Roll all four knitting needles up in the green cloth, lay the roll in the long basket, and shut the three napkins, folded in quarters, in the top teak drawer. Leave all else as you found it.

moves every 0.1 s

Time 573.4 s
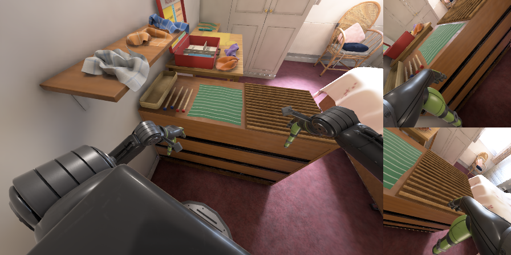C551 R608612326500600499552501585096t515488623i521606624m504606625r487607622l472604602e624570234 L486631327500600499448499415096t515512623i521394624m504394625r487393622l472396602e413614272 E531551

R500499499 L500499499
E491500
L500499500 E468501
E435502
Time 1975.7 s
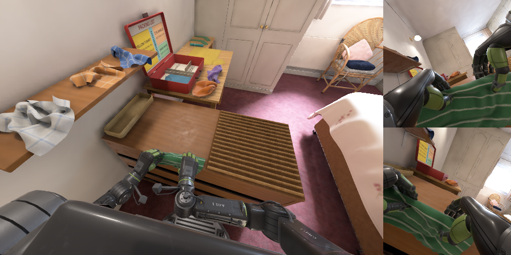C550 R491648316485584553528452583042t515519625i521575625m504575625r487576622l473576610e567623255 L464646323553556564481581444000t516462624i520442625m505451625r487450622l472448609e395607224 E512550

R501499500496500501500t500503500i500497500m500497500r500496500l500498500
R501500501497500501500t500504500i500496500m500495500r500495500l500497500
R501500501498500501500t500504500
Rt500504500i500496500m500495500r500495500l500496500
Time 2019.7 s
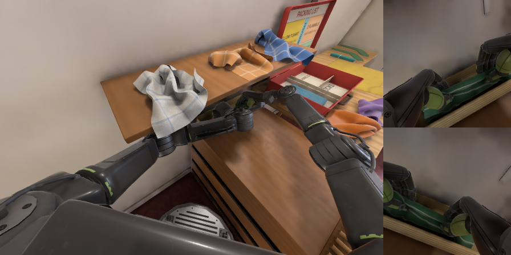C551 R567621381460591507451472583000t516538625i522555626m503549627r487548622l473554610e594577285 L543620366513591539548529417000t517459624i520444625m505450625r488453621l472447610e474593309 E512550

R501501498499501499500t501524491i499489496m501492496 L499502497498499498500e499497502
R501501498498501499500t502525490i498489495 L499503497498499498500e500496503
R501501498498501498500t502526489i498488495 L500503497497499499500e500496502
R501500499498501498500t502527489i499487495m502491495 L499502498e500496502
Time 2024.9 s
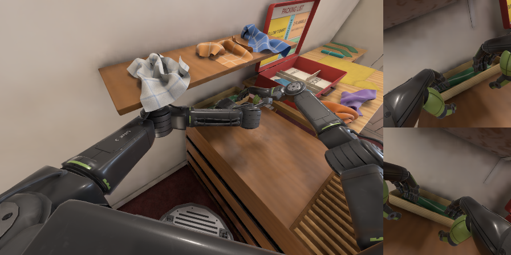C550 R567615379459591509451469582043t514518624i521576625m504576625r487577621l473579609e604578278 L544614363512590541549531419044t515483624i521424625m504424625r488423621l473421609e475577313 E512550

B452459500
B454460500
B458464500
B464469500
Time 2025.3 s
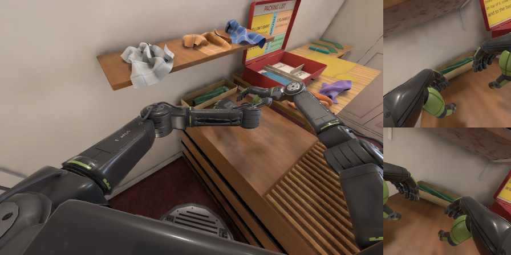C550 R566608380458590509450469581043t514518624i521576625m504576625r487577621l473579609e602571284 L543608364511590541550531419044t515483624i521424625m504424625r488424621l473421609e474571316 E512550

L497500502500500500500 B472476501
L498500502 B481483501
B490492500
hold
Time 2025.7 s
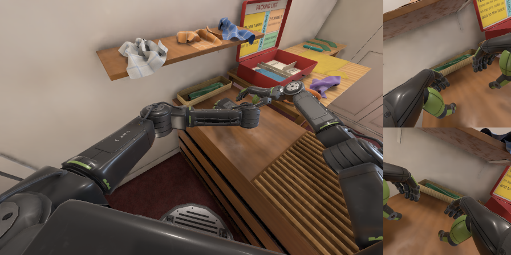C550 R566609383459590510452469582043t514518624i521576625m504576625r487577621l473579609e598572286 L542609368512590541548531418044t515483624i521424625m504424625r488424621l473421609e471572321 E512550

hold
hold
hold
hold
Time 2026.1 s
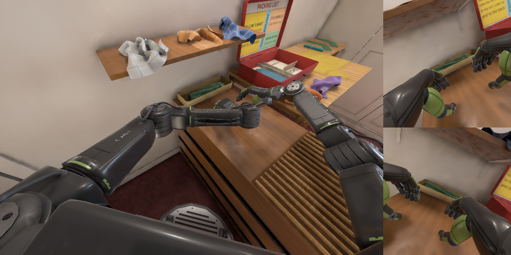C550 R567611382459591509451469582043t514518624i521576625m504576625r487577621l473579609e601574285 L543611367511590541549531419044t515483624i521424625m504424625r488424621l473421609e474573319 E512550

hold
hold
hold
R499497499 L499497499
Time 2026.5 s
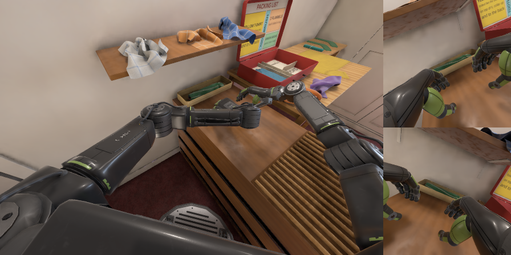C550 R566611383459591509451469582043t514518624i521576625m504576625r487577621l473579609e601574285 L543611367511590541549531419044t515483624i521424625m504424625r488423621l473421609e473573319 E512550

R499492499e499494501 L499493499e501494500
R499487499e499488501 L499487499e501488500
R499482499e498483501 L499482499e501484499
R499478499e498480501 L499479499e501480499
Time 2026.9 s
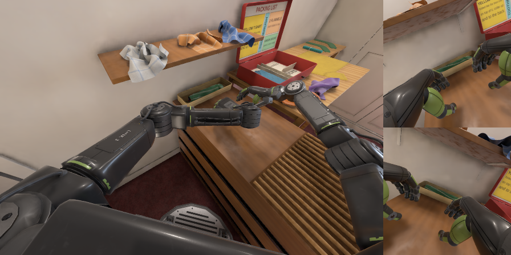C550 R569610380459591509451469582043t514518624i521576625m504576625r487577621l473579609e603573282 L545610364512590541549531418044t515483624i521424625m504424625r488423621l473421609e475573317 E512550

R499474499e499477501 L499475499e501477500
R499473499e500477501 L499472500e501477501
R499476499e499480501 L499476500e501480500
R499479499e498481501 L499480499e501481500
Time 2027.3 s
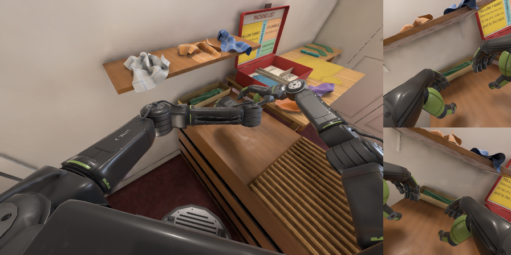C550 R565608382459591509451469582043t514518624i521576625m504576625r487577621l473579609e600572284 L542607366511590541549531419044t515483624i521424625m504424625r488423621l473421609e472571319 E512550

R499480499e498481501 L499481499e501481499
R499479499e498480501 L499479499e501480499
R498476499e499478501 L499476499e501478500
R498479499e499480501 L499479499e501480500
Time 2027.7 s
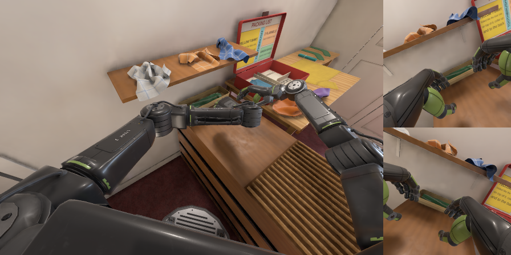C550 R567605382459591509451469582043t514518624i521576625m504576625r487577621l473579609e601569285 L544605367512590541549531418044t515483624i521424625m504424625r488423621l473421609e473569319 E512550

R499481499e498482501 L498481499e501483500
R499481499e498482501 L498481500e500483499
R499478499e498481501 L499479500e501481499
R499479498e498481501 L499480499e501480499
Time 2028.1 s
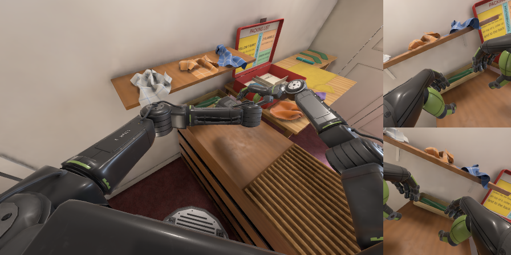C549 R566601382459591510452469582043t514518624i521576625m504576625r487577621l473579609e599565284 L543601367512590541548531418044t515483624i521424625m504423625r488423621l473421609e472565320 E512550

R499478498e498479501 L499478499e501478500
R499478499e498478502 L499478499e501479500
R499478499e498479502 L499478499e501480500
R498479499e498480502 L499479499e501481500
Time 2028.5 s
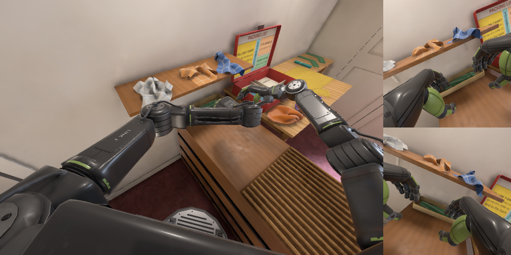C550 R569605380459591509451469582043t514518624i521576625m504576625r487577621l473579609e603568282 L545605364512590541549531418044t515483624i521424625m504424625r488423621l473421609e475567317 E512550

R498480499e498481502 L499480499e501482500
R499482499e497483502 L498483499e501483499
R499480498e497482501 L498481499e501482499
R498480498e497480501 L499481499e501480499
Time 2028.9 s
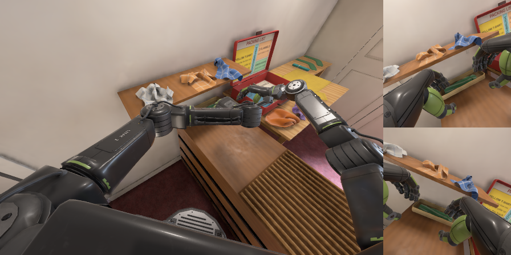C550 R568607381459591509451469581043t514518624i521576625m504576625r487577621l473579609e603571284 L545607365511590541550531419044t515483624i521424625m504424625r488423621l473421609e475570317 E512550

R499484499e497482502 L499484499e501482499
R499490499e496488502 L499490499e501489499
L498495499
hold
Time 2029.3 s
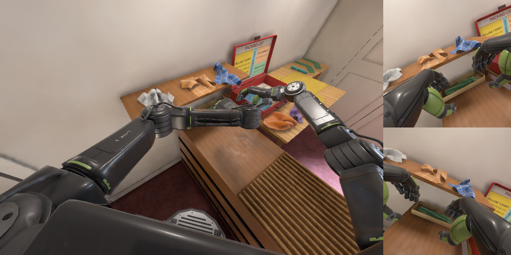C550 R564611381459591509451469582043t514518624i521576625m504576625r487577621l473579609e598574283 L541611365512590541549531418044t515483624i521424625m504424625r488423621l473421609e471574317 E512550

hold
hold
hold
R500494496500500499500 L499498499
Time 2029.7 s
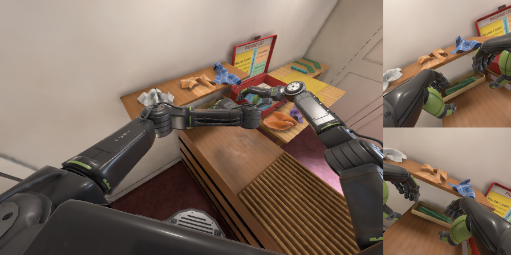C550 R564611380459591509451469582043t514518624i521576625m504576625r487577621l473579609e598574283 L541611364512590541549531418044t515483624i521424625m504424625r488423621l473421609e471574317 E512550

R501490494500499498500
R503486493500499497500
R503485492500499496500t501499500
R503483492500499496500
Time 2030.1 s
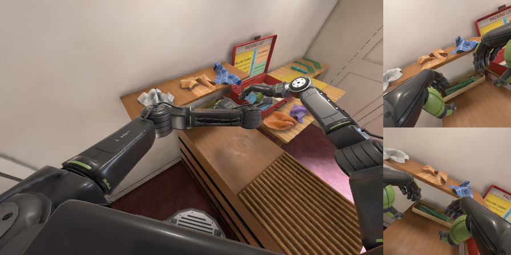C550 R566606378463593509449472581044t515518624i521576625m504576625r487577621l473579609e602571281 L541611364512590541549531418044t515483624i521424625m504424625r488423621l473421609e471573317 E512550

R503483491499499496500
R504482491499499496500
R504481491500499496500
R504482491500499496500
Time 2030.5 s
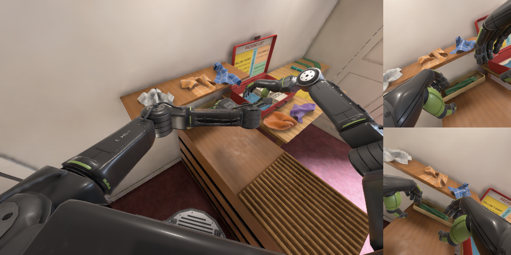C550 R568599375468594508446475581044t515517624i521576625m504576625r487577621l473579609e606567278 L541611364512590541549531418044t515483624i521424625m504424625r488423621l473421609e471573317 E512550

R503482491499498496500m500501500
R503482492499498496500
R502482493500499496500
R501483493500499496500
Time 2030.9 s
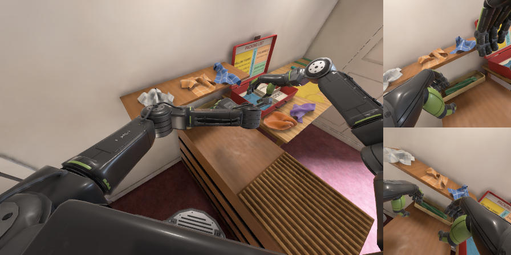C550 R570592372473596506443479580044t515517624i521576625m504577625r487577621l473579609e608563277 L541611364512590541549531418044t515483624i521424625m504424625r488423621l473421609e471573317 E512550

R500483493500498496500e502487500
R501483493500498496500
R500482493500499497500
R499482493500499497500
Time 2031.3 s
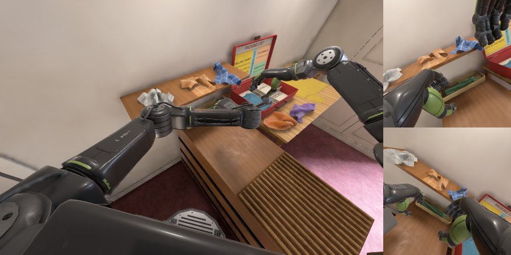C550 R571585369479598506440482578044t515517624i521576625m504577625r487577621l473579609e610558276 L541611365512590541549531418044t515483624i521424625m504424625r488423621l473421609e471574317 E512550

R499481494501498496500
R499481493501498496500
R498481493500498496500
R498482493500498496500
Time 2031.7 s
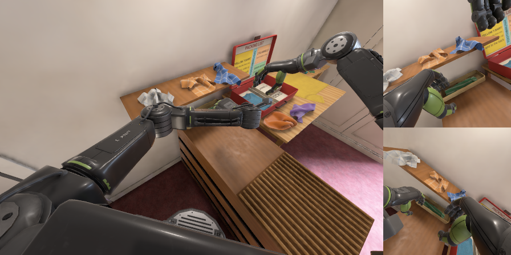C550 R572577367485599506437486576044t515517624i521576625m504577625r487577621l473579609e610554276 L541611365512590541549531418044t515483624i521424625m504424625r488423621l473421609e471574317 E512550

R498482493500498496500
R498483493500498496500
R498484494500499497500
R498485495500499497500
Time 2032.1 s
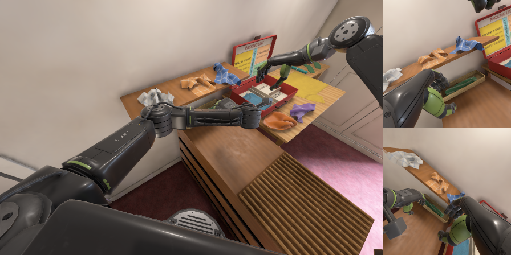C550 R572570364490599506435489575044t515517624i521576625m504577625r487577621l473579609e610550276 L541611365512590541549531418044t515483624i521424625m504424625r488423621l473421609e471574317 E512550

R498486494500498497500
R497487495
R497488495501499498500
R498490496501499498500
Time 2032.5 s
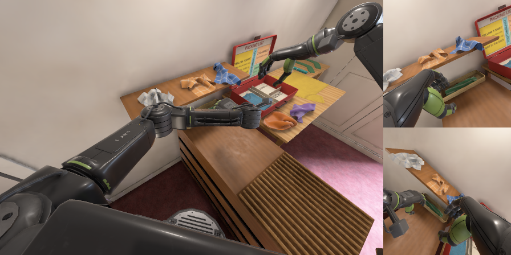C550 R571566362493600507433491573044t515517624i521576625m504577625r487577621l473579609e610547276 L541611365512590541549531418044t515483624i521424625m504424625r488423621l473421609e471574317 E512550

R499492497
R499495498500500499500
hold
hold
hold
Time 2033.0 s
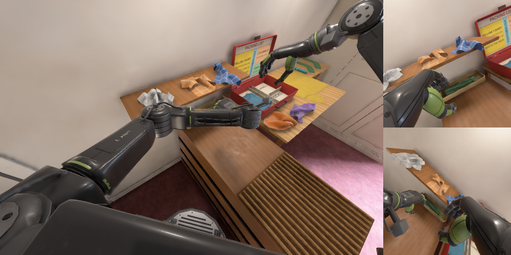C550 R572564362494600507432491573044t515517624i521576625m504577625r487577621l473579609e610546276 L541611365512590541549531418044t515483624i521424625m504424625r488423621l473421609e471574317 E512550

L498499499501501500500
L498499497501503501500
L497499494502506502500
L497498492504509503500e489507501
